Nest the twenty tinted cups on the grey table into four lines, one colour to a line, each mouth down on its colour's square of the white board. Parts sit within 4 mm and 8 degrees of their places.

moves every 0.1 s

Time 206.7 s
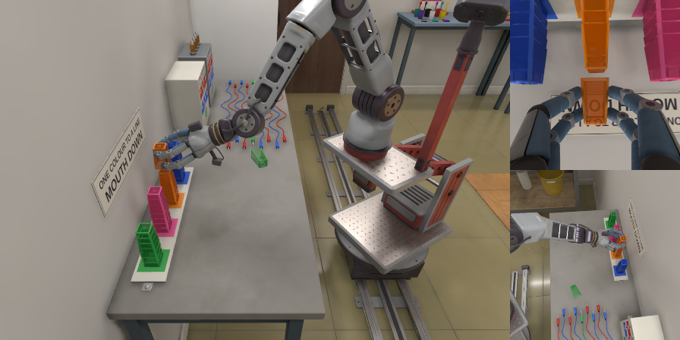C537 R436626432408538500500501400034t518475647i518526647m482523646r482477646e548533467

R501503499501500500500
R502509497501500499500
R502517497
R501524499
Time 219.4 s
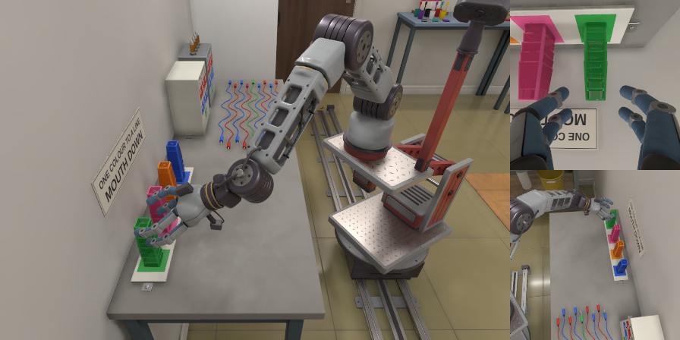C537 R440633377412547503499503400074t518454647i518545647m482545647r482455647e548552437

R527452499
R532461499
R530473499
R523483499
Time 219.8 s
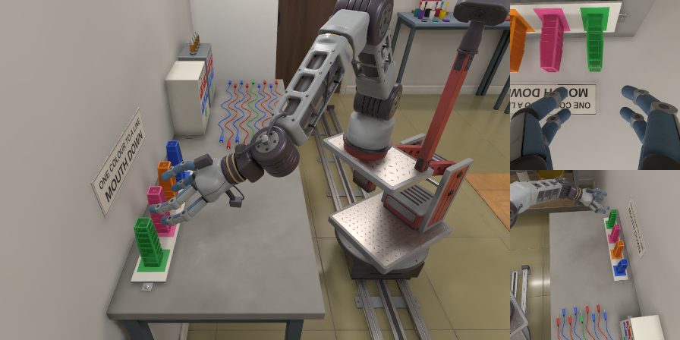C537 R453614376411546502499503400079t518452647i518547647m482547647r482453647e558541442

R514490500
hold
hold
R500501500
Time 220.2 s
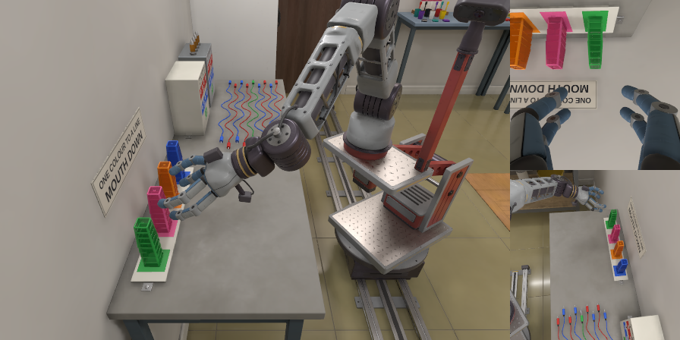C537 R456612376412547503499503400079t518452647i518547647m482547647r482453647e561539443

hold
hold
hold
hold
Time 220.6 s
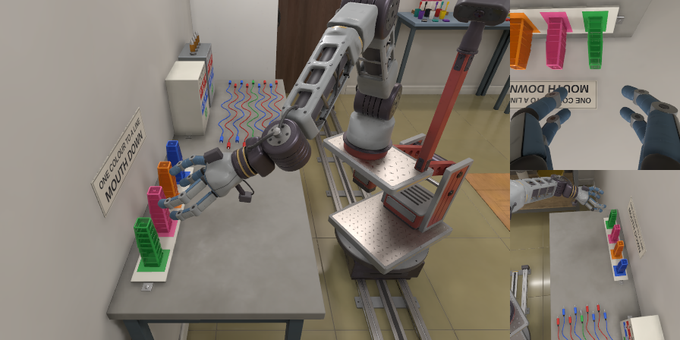C537 R456612376412547503499503400079t518452647i518547647m482547647r482453647e561539443

hold
hold
hold
hold
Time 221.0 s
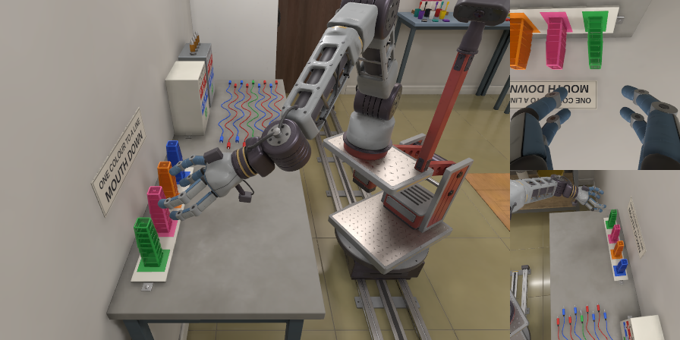C537 R456612376412547503499503400079t518452647i518547647m482547647r482453647e561539443

done
